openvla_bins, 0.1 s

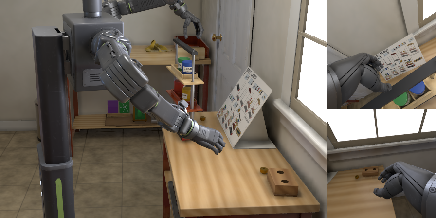R 161 111 1459, 25 46 85, 93 13 -34, 24, tips 13 21 104, 18 58 106, 3 58 105, -11 58 103, -23 60 91. L 132 -328 2011, -1 98 21, -98 4 -21, 46, tips 13 -10 105, 18 -69 105, 3 -69 105, -10 -69 102, -23 -70 92. Base. Camera 796, 1 -94 -33

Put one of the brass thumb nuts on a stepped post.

128 128 128 127 128 128 76 128 128 128 128 128 128 128 128 128 128 128 128 128 128 128 128 128 129 128 128 128 147 128 128 128 128 128 128 128 128 128 128 128 128 128 128 128 128 125 123
